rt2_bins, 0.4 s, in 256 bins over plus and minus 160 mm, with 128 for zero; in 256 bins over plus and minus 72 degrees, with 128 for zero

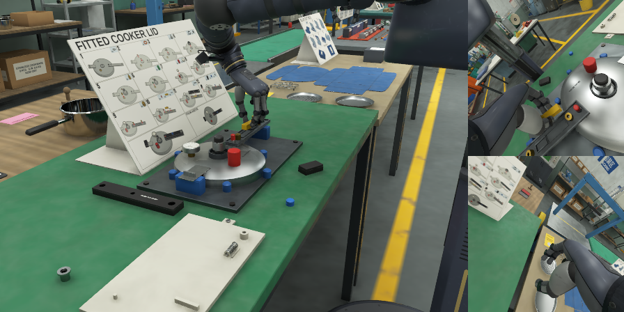R 419 -436 311, 0 0 -100, 100 0 0, 40, tips 15 19 124, 24 75 125, 6 74 125, -10 40 66, -21 39 60. L 447 106 98, -1 0 -100, 100 -5 -1, 10, tips 16 -34 124, 23 -60 125, 6 -59 125, -10 -42 56, -22 -41 51. Camera -139 1005 457, 53 -75 -39, -82 -58 -1

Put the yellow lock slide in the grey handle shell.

0 128 128 128 128 128 128 147 128 128 128 128 128 128 128 128 128 128 128 128 128 128 128 147 119 119 128 128 139 255 128 128 128 128 128 128 128 129 128 127 127 127 128 127 128
